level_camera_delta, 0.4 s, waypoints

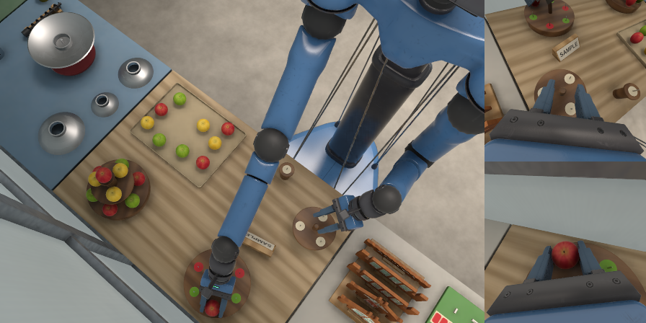R -92 1322 -7, -19 68 -71, -97 0 26, 48. L 238 1237 240, -67 73 -14, -21 0 98, 40. Base. Camera 1373, 0 94 33, 100 0 0

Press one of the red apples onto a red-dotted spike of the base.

R499508500503500499494 L497502497500500500500 B500500500
